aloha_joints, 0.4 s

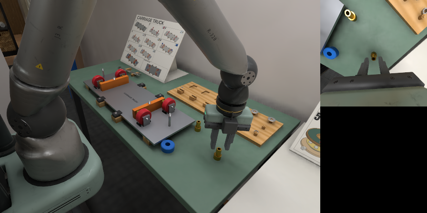R joints 50 25 19 114 -12 43 -70, 417 -257 28, 0 0 -100, 72 -70 0, 28. Torso joints 476. Base. Camera 27 -465 423, 53 65 -55, 78 -62 1
[0.873, 0.431, 0.332, 1.989, -0.201, 0.757, -1.222, 0.26, 0.476, 0.000, 0.000, 0.000]

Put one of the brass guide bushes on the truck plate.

[0.859, 0.468, 0.318, 2.000, -0.220, 0.710, -1.205, 0.26, 0.476, 0.000, 0.000, 0.000]
